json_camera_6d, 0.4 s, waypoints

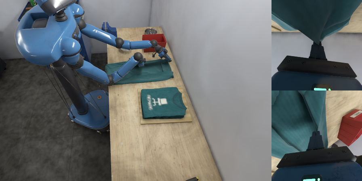R 64 -258 1458, 20 7 98, -10 -99 9, 2. L 328 -303 1489, 73 57 38, 30 -77 57, 2. Base. Camera 1991, 3 -58 -81
{"right": {"position": [0.064, -0.258, 1.458], "rotation": [-0.975, 0.115, 0.192, -0.099, -0.991, 0.091], "gripper": 0.002}, "left": {"position": [0.328, -0.303, 1.489], "rotation": [-0.611, 0.303, 0.731, 0.299, -0.767, 0.568], "gripper": 0.002}, "base": [0.000, 0.000, 0.000]}

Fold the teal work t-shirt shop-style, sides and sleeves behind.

{"right": {"position": [0.069, -0.235, 1.473], "rotation": [-0.974, 0.120, 0.192, -0.102, -0.990, 0.102], "gripper": 0.000}, "left": {"position": [0.332, -0.276, 1.501], "rotation": [-0.617, 0.323, 0.717, 0.251, -0.783, 0.569], "gripper": 0.001}, "base": [0.000, 0.000, 0.000]}
